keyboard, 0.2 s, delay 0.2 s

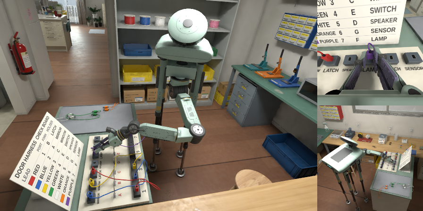R -293 790 742, -82 53 -22, -21 8 98, 17. Base. Camera 861, 4 54 84, 100 -7 0

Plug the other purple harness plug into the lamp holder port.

> d2 f1 w1 j2 x17
